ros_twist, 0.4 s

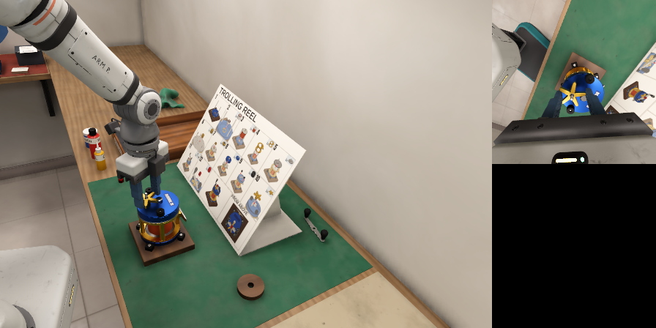R 326 268 944, 0 0 -100, 66 75 0, 45. Base. Camera 365 -365 1450, 23 80 -55, 97 -23 7

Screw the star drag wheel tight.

twist: {linear: {x: 0.003, y: -0.007, z: 0.000}, angular: {x: 0.00, y: 0.00, z: -2.09}}
gripper: {position: 0.035}
cmd_vel: {linear: {x: 0.000, y: 0.000}, angular: {z: 0.000}}
